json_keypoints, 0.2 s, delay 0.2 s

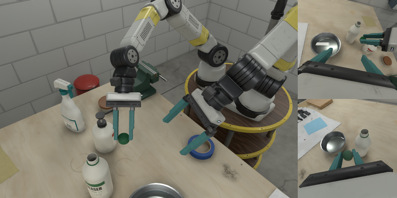R 771 39 216, 44 55 -71, 78 -62 0, 36. L 662 167 269, 60 -26 -76, -28 -95 10, 110. Camera 989 445 791, -46 -58 -67, -79 62 1
{"right": {"points": [718.4, -27.8, 301.1, 748.8, 56.2, 216.1, 793.1, 21.1, 216.0]}, "left": {"points": [590.3, 198.0, 360.2, 643.6, 104.7, 276.1, 680.5, 228.6, 262.5]}}

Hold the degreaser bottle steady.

{"right": {"points": [785.8, -45.7, 336.7, 820.1, 35.7, 252.2, 856.6, 6.9, 252.1]}, "left": {"points": [623.6, 186.6, 298.9, 687.5, 84.4, 235.0, 736.0, 204.5, 223.5]}}
